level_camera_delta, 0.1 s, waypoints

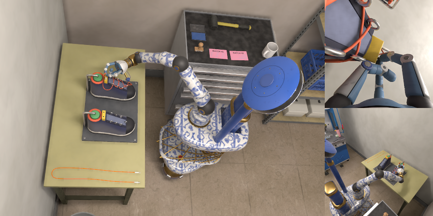R -51 1756 1059, -78 -4 -62, 3 -100 3, 16, tips 0 28 101, 8 6 136, -8 6 136. Base. Camera 1962, 15 89 44, 99 -17 0

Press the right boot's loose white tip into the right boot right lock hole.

R498502500501500500515t500500499i511506502m489506502 B500500500
